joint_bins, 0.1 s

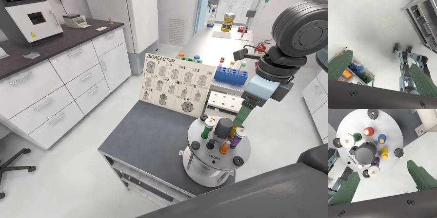R joints 151 71 -113 131 109 -94 29, 342 -315 340, 1 0 -100, 48 -88 0, 92. L joints 130 87 -79 126 -70 114 -136, 308 411 386, 0 0 -100, 0 -100 0, 110. Torso joints 460. Base. Head -16 46. Camera 158 -21 618, 67 -19 -72, -27 -96 0

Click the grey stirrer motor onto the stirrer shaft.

131 138 131 124 127 117 117 254 128 128 128 128 128 128 128 255 128 128 128 128 128 128
